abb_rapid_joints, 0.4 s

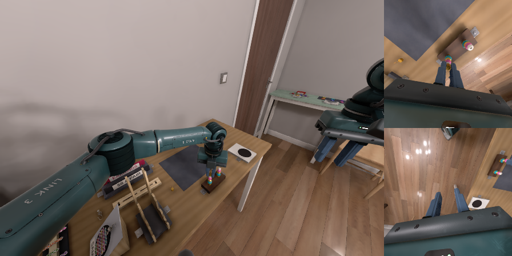R joints 90 79 -62 115 -77 115 -116, 350 -373 300, 1 0 -100, 42 91 1, 31. L joints 85 -7 -96 60 -92 83 52, 485 -97 91, 0 0 -100, -27 -96 0, 11. Torso joints 440. Base. Camera 119 -4 541, 86 -3 -52, -4 -100 0
T_ROB_R: MoveAbsJ [90.3,78.5,-61.9,115.0,-77.1,115.1,-115.7], vmax, fine, tool0;
T_ROB_R: g_MoveTo 31.3;
T_ROB_L: MoveAbsJ [85.1,-7.3,-96.1,59.9,-91.6,83.0,51.9], vmax, fine, tool0;
T_ROB_L: g_MoveTo 10.8;
Set_torso [439.9];
Set_base [0.0,0.0,0.0];

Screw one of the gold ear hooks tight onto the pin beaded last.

T_ROB_R: g_MoveTo 31.8;
T_ROB_L: MoveAbsJ [85.2,-7.3,-96.2,60.0,-91.4,82.9,32.9], vmax, fine, tool0;
T_ROB_L: g_MoveTo 7.8;
